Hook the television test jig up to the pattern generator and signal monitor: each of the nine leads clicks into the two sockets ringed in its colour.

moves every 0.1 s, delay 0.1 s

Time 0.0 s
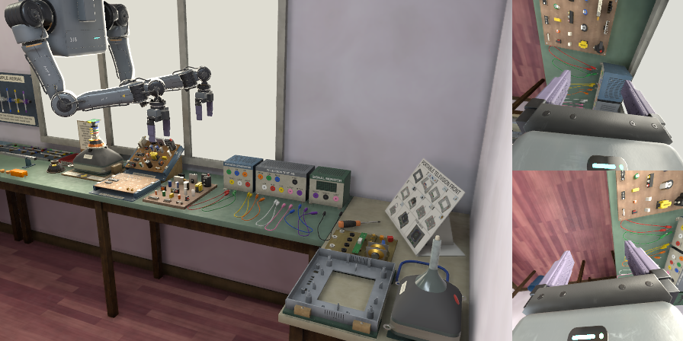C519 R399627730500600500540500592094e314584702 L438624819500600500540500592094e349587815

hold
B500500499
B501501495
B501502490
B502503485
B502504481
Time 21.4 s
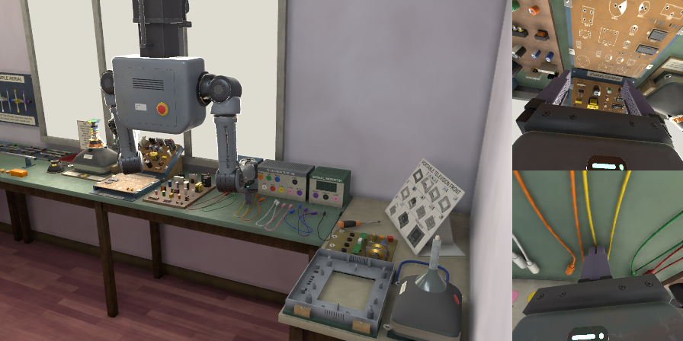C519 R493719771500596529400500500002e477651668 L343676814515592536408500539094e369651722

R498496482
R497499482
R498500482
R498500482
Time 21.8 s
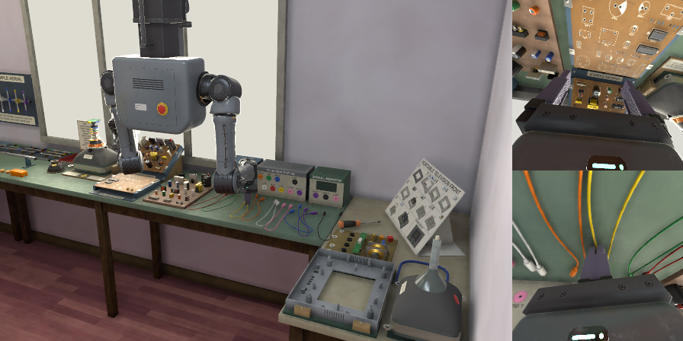C519 R492717765500596530400500500002e475650662 L343676814515592536408500539094e369651722

R498501484
R498500487500500500511
R499500492
hold
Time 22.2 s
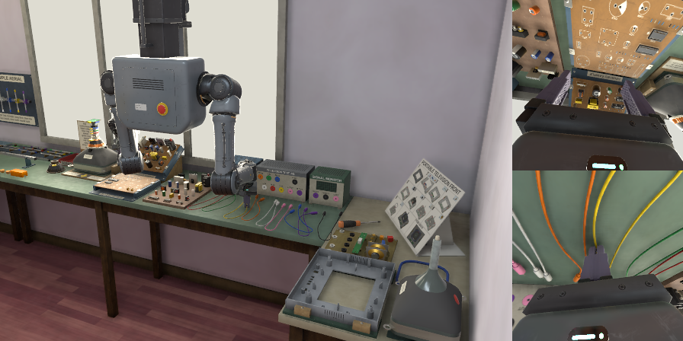C519 R492717757500596529400500500002e474648655 L343676814515592536408500539094e369651722

hold
hold
hold
R499489498500500500508
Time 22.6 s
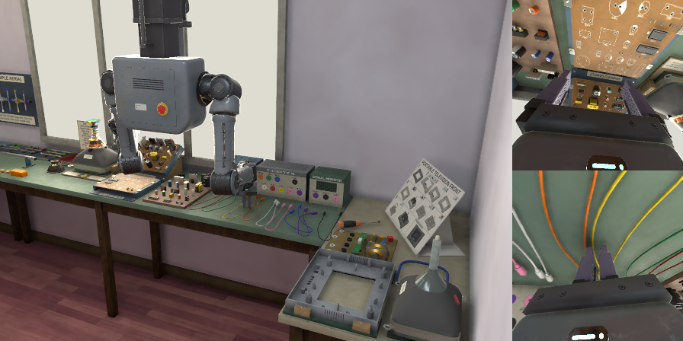C519 R492717757500596529400500500013e474648655 L343676814515592536408500539094e369651722

R498477496
R497472496
R495471499
R491478510501504500500
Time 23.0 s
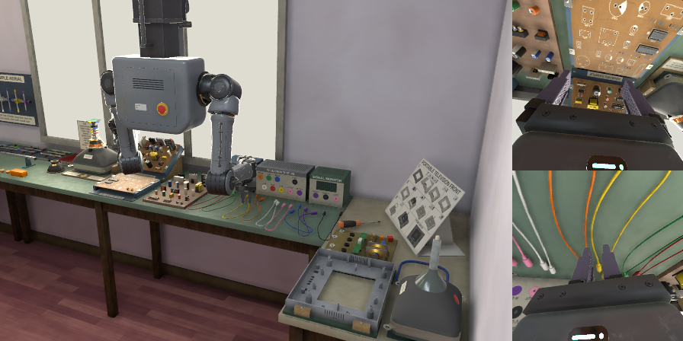C519 R491709756500596530400500500021e469648654 L343676814515592536408500539094e369651722

R486488523501508500500
R481496536502511500500
R477500544503513499500
R475501545503514499500
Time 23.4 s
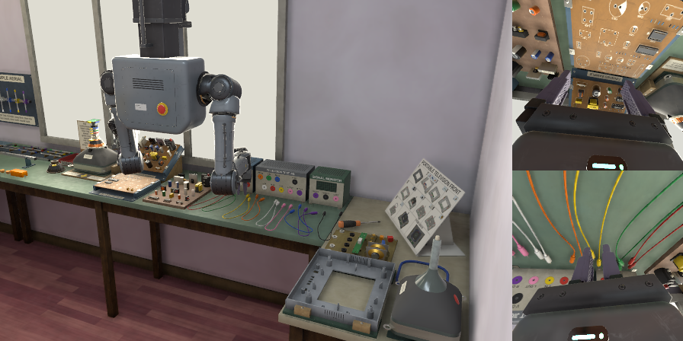C519 R484702765503595531401500511021e476649658 L343676814515592536408500539094e369651722

R476501545502514500500
R475501545502514500500 L499500500
R475501545503514499500
R477501542503513499500
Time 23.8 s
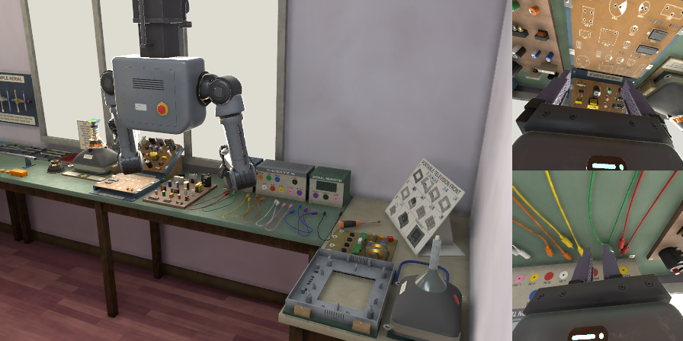C519 R473703785512594533405501532021e491650679 L343676814515592536408500539094e369651722

R479500537502511500500
R484500527502508500500
R489500518502506500500
R495500508
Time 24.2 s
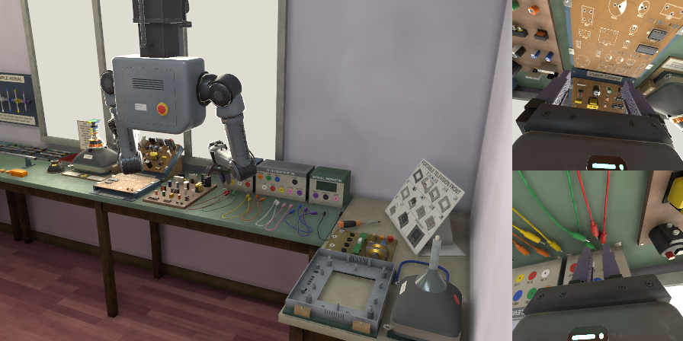C519 R464703801519592533412500548021e489648699 L343676814515592536408500539094e369651722

hold
hold
hold
hold
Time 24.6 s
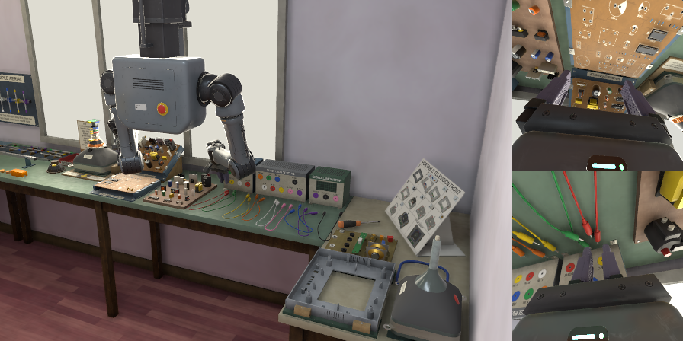C519 R463703803520592534414500551021e488648702 L343676814515592536408500539094e369651722

R505506507500503500500
R509511514499507500500
R511514519500509500500
R512518519500509500500
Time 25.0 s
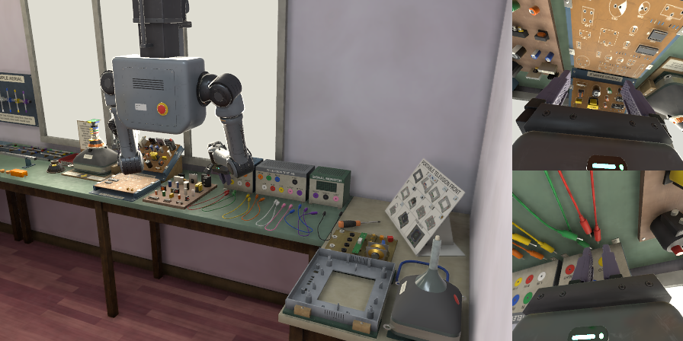C519 R465707807522592532417500556021e486647705 L343676814515592536408500539094e369651722

R508521512500506500500
R503521505
R500518500
R499513498
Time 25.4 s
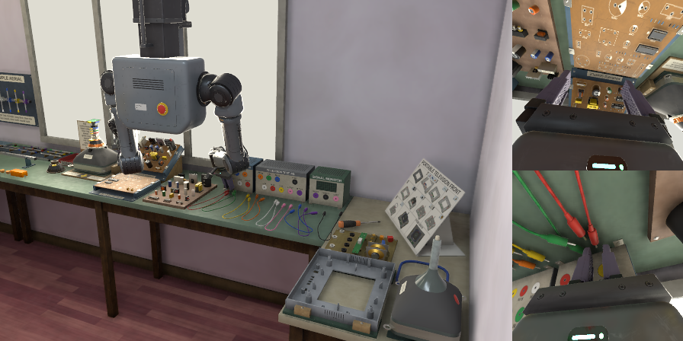C519 R468716811524592530422500562021e481646711 L343676814515592536408500539094e369651722

R496507494
R492502490
R490501487
R491500488500500500479
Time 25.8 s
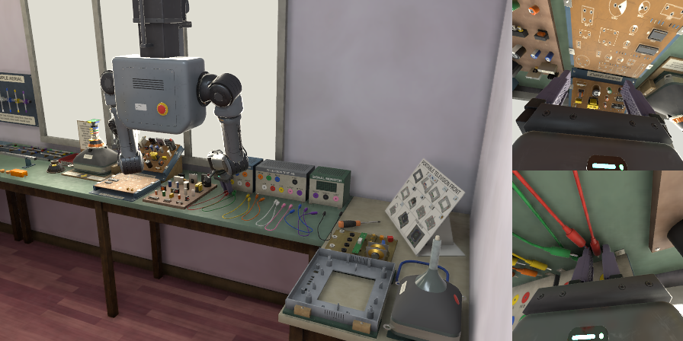C519 R466718808524592530422500562021e481646710 L343676814515592536408500539094e369651722

R495500493
R499500497
hold
hold
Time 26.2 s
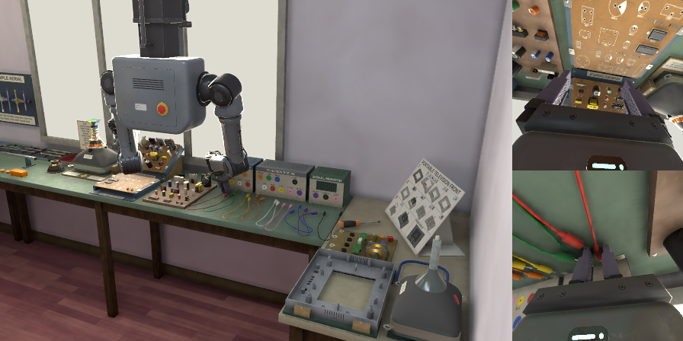C519 R464718806524592530422500562017e481647707 L343676814515592536408500539094e369651722

hold
hold
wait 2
R500488500500498500500
R500477498500497500500
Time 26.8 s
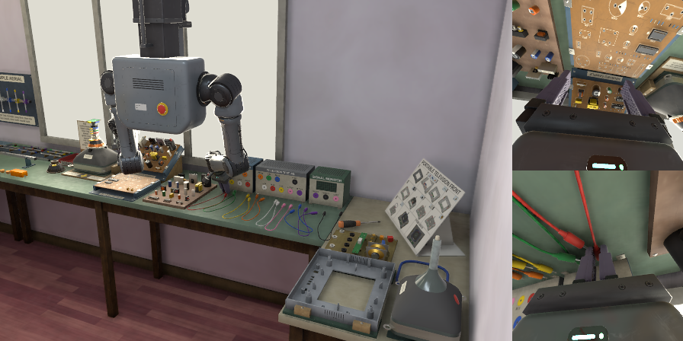C519 R464718806524592530422500562013e481647707 L343676814515592536408500539094e369651722

R504472495500497500500
R510472492500496500500
R523481486500492500500
R535492481500488500500
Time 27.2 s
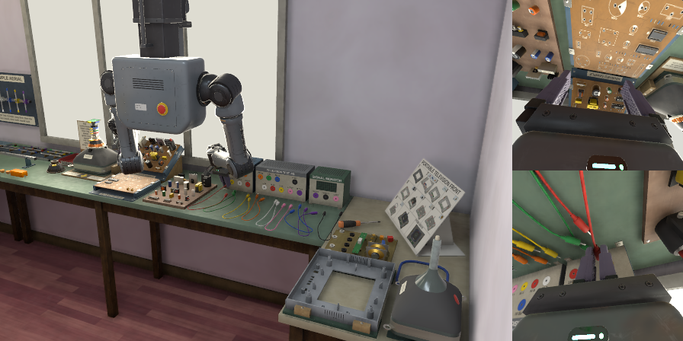C519 R466707804522592532418500558013e487648703 L343676814515592536408500539094e369651722

R539500480500487500500e510505463
R536503483500489499500e504504469
R528506494500493499500e498502484
R517510504500497500500e497501499
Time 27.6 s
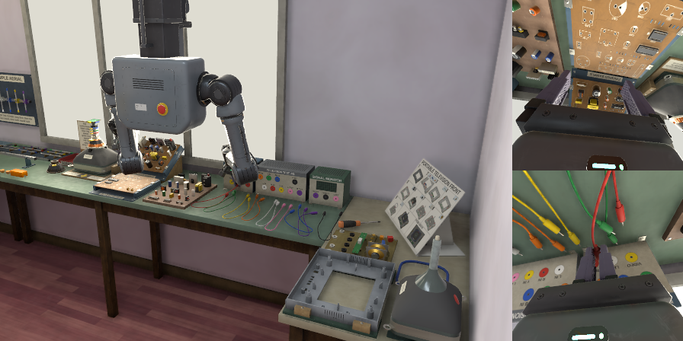C519 R482705796517592535409500542013e491650688 L343677814516592536408500539094e369651722

R510508510
R507505510
R505502510
R504501509
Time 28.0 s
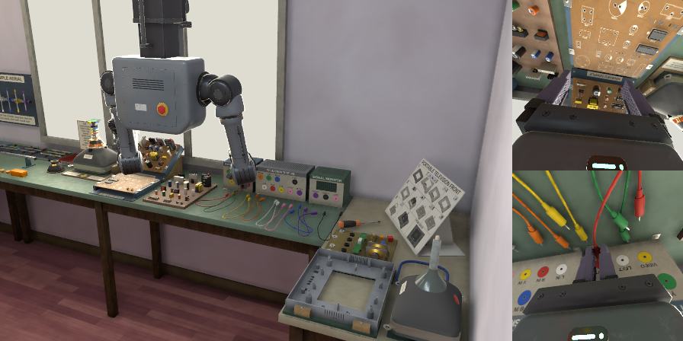C519 R488709799516592536408500540013e490650690 L343676814515592536408500539094e369652722

R503499508
R503499507
R503499504
hold
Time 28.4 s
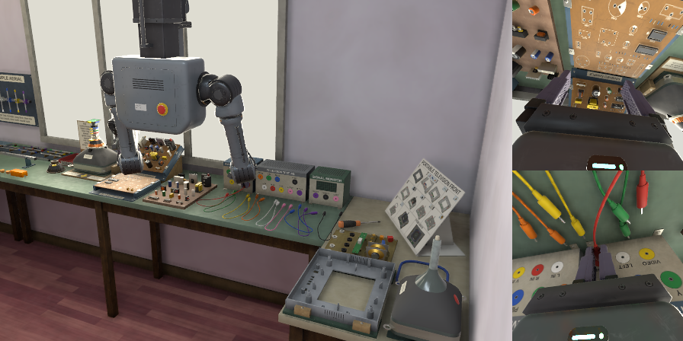C519 R489709802515592535408500539013e489650693 L343676814515592536408500539094e369652722

hold
R503498504501501499500
R505497508502501499500
R506496511502500499500
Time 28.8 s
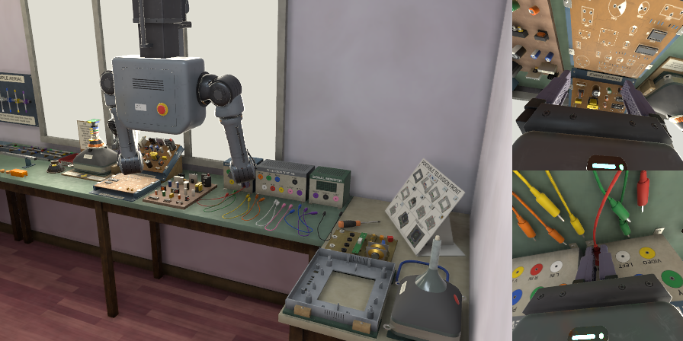C519 R489709803516592535408500540013e489650694 L343676814515592536408500539094e369652722

R507495512503500499500
R507494512
R508493514504501498500
R509493516
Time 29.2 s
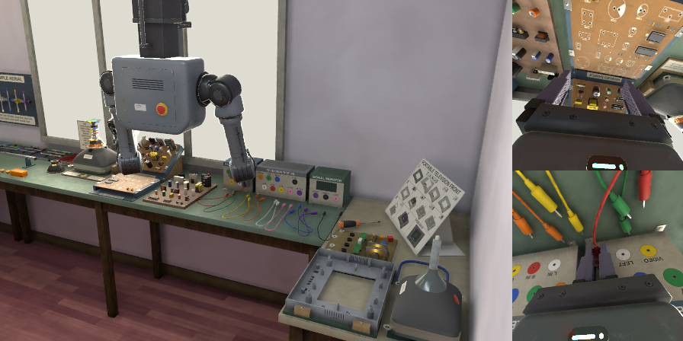C519 R490709804515592536408500540013e489649696 L342677813515592535408500539094e369652722

R509493517
R509493516
R508494514504500499500
R505497507502500500500
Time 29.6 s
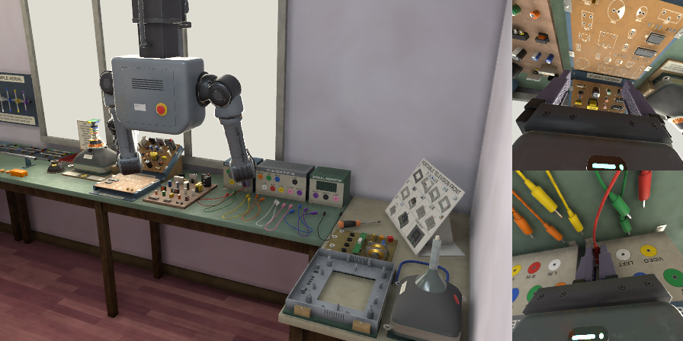C519 R490709804516592535408501540013e489649696 L342677813515592535408500539094e369652722

R501500499500500500500
R501501498
hold
hold
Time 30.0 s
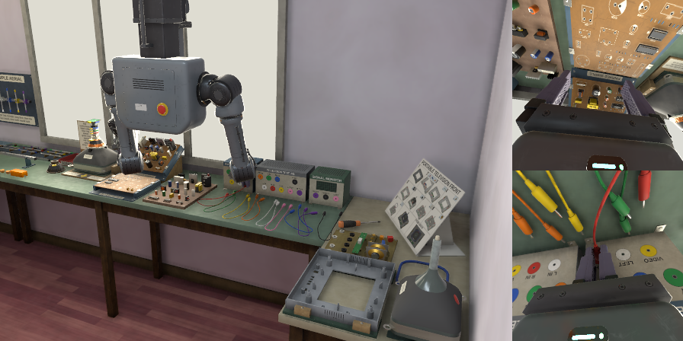C519 R490709804515592535408500539013e489649695 L343676814515592536408500539094e369652722

R501501498499501500510
R501501498499501500508
hold
hold
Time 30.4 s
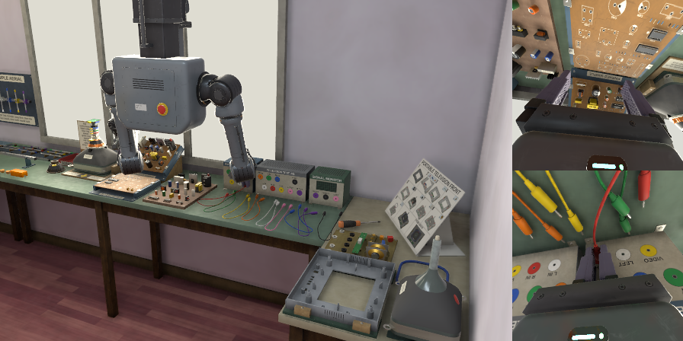C519 R490709804515592535408500540013e489649695 L343676814515592536408500539094e369652722

hold
hold
R498495499
R497487495
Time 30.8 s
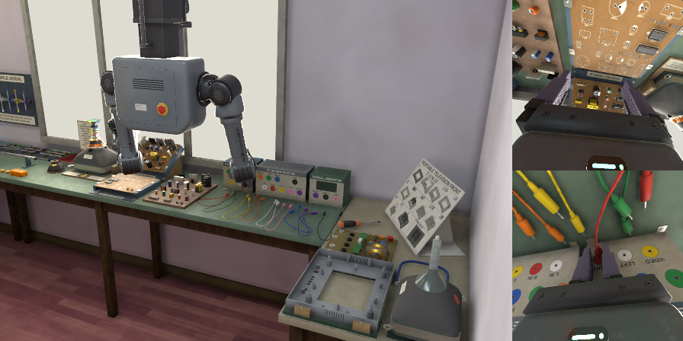C519 R490709804516592535408500540021e489649694 L343676814515592536408500539094e369652722

R491484492
R482486489
R472491487
R463498485
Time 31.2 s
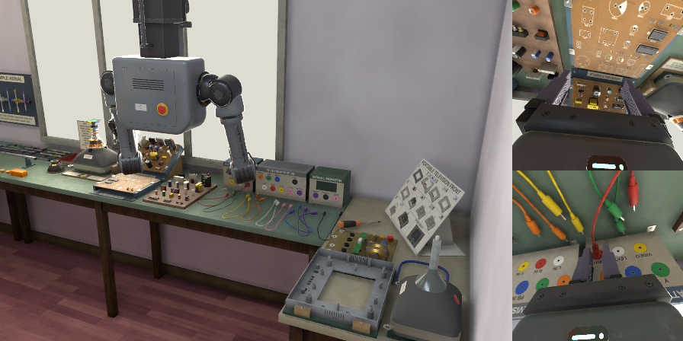C519 R486703800516592535408500540021e490650691 L343676814515592536408500539094e369652722

R460502486500501500500
R463503488
R471502491
R480502493
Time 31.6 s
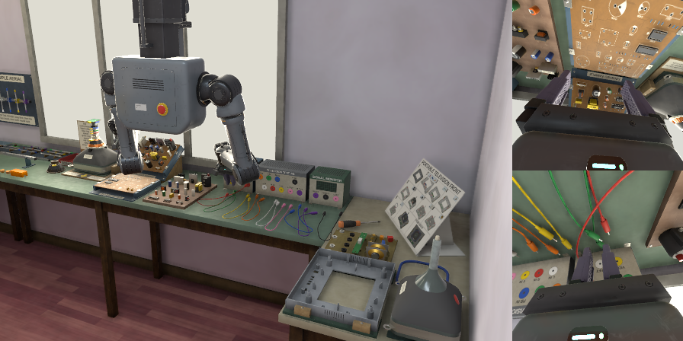C519 R469703794516592535409500541021e493649690 L343676814515592536408500539094e369652722

R488501496
hold
hold
R500500500
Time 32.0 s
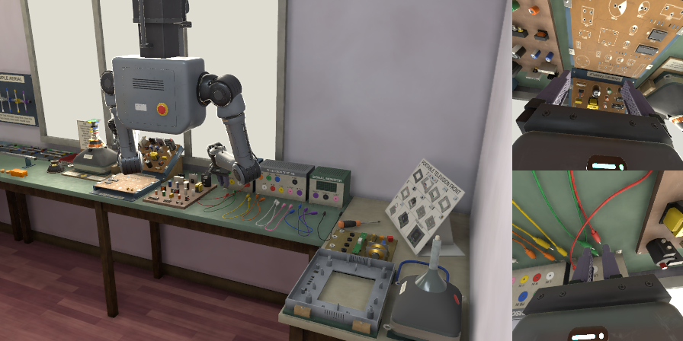C519 R463703792516592535409500541021e493649691 L343676814515592536408500539094e369652722

hold
R501501501501499500500
R502503503501496500500
R503506506500492500500
R504507508500488500500
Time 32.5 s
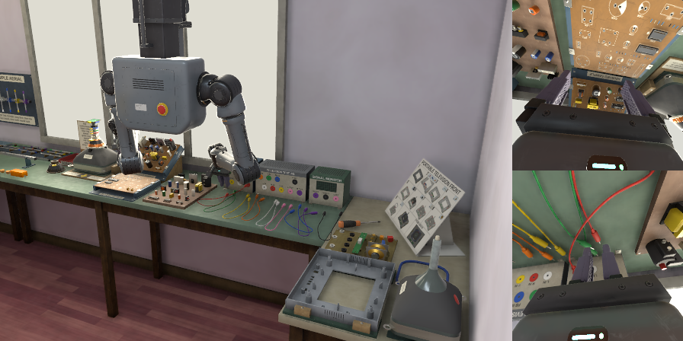C519 R464704793515592536407500537021e493649691 L343676814515592536408500539094e369652722

R504510508500488500500
R504513506500489500500
R503517505500493500500
R501521503500497500500
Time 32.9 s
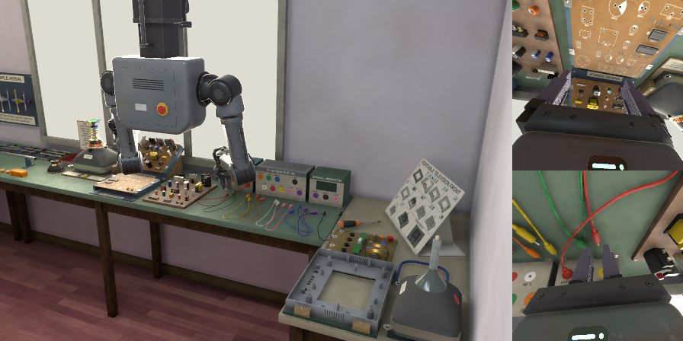C519 R466710796508592538402500521021e489650689 L343676814515592536408500539094e369652722

R500521501
R500517500
R500510498
R499504494
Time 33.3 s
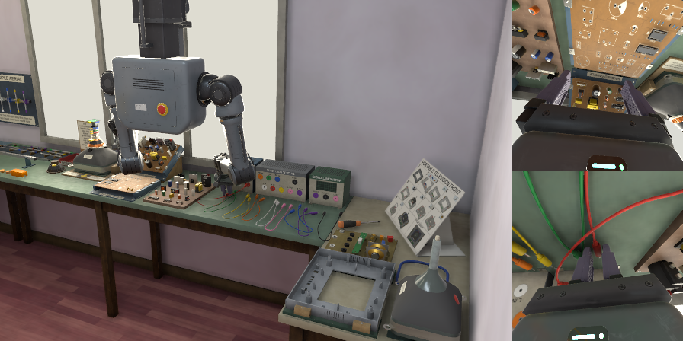C519 R466718796508592538402500519021e488650690 L343676814515592536408500539094e369652722

R499501493
hold
hold
R500500500500500500479
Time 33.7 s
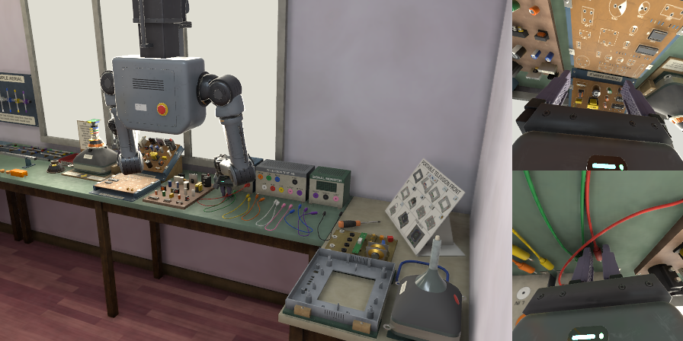C519 R465718794508592538402500519021e488650689 L343676814515592536408500539094e369652722

R500500500
hold
hold
hold
hold
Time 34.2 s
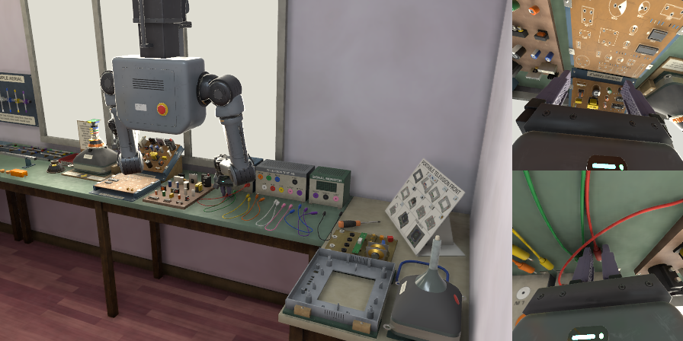C519 R465718794508592538402500519014e488650689 L343676814515592536408500539094e369652722

hold
hold
R500488500500501500500
R501475500500502500500
R507471498500503500500
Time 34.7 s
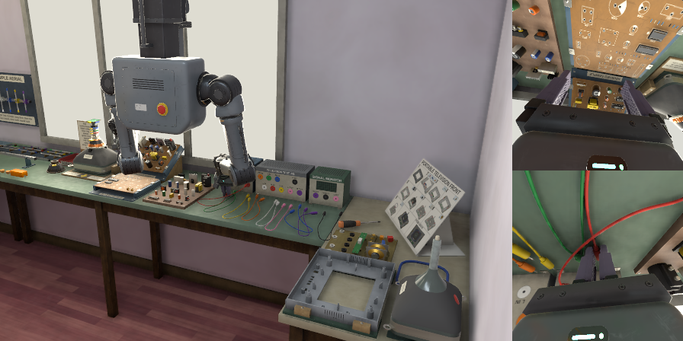C519 R465716794508592538402500520012e489650689 L343676814515592536408500539094e369652722

R515472495500503500500
R531481490500504500500
R545492486500506500500
R551499484500506500500
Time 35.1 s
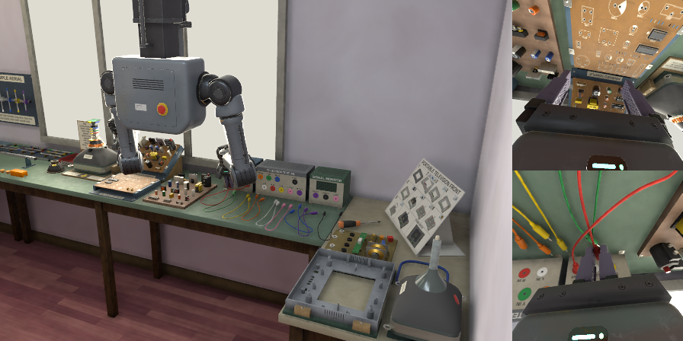C519 R473705792510592538403500525012e490650684 L343676814515592536408500539094e369652722

R553501485500506500500e499500481
R553501485500505500500
R553501485500505499500
R549502485500505499500
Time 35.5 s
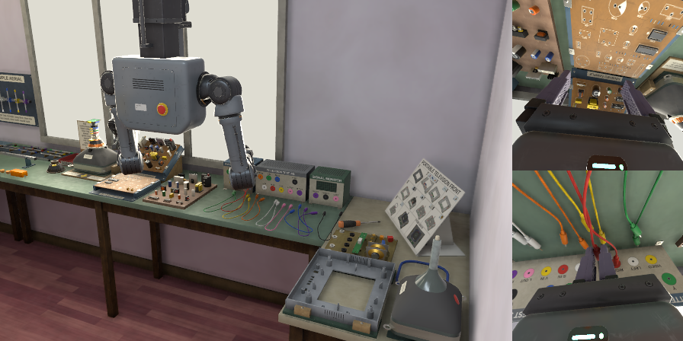C519 R496705786513592537406500533012e489651675 L343676814516592536408500539094e369652722

R544502488500505500500
R534505496500504500500
R523509504
R514508510
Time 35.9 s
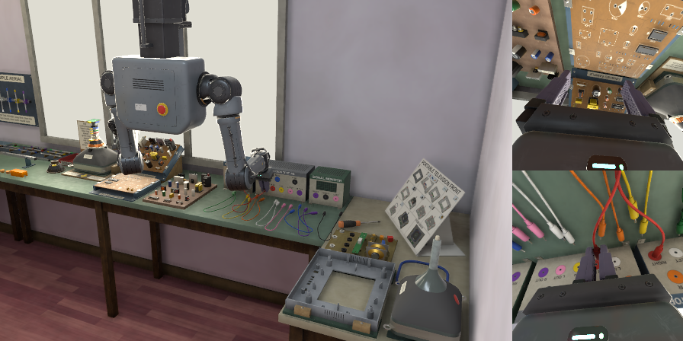C519 R515706781515592536408500540012e486651674 L343676814515592536408500539094e369652722

R508505511
R505502511
R504501510
R503500508
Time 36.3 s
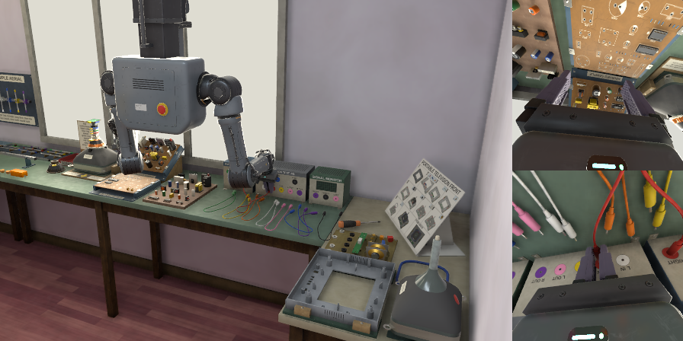C519 R520709786516592536408500540012e489651679 L343676814515592536408500539094e369652722

R502499506
R501499504
hold
hold
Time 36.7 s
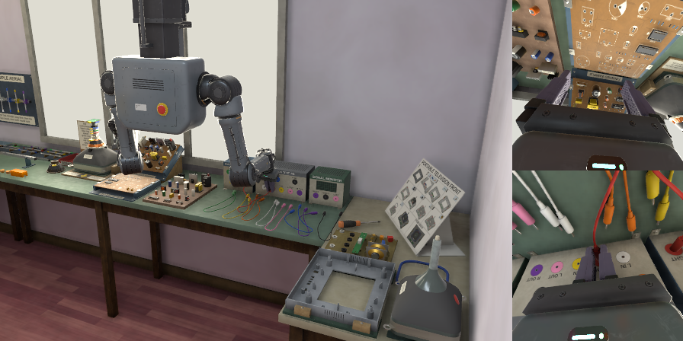C519 R521709788516592535408500540012e490651682 L343676814515592536408500539094e369652722

hold
R502498505
R503497509502500499500
R504496511503500499500
